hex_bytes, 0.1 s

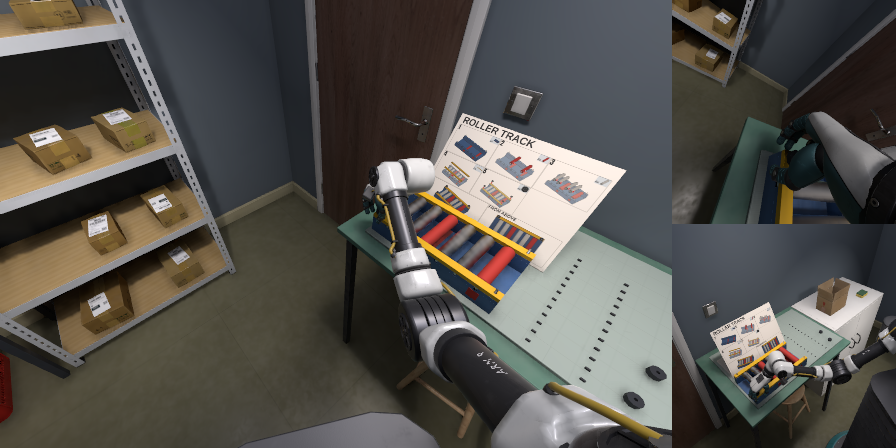R 111 556 597, 1 100 0, -45 0 89, 32, tips 16 23 124, 24 71 126, 6 70 125, -10 41 66, -22 39 59. Base. Camera 653, 0 71 71, 100 0 0

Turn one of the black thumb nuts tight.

742800809800800800AB1800800800800800800800800800800800800800800800800800800
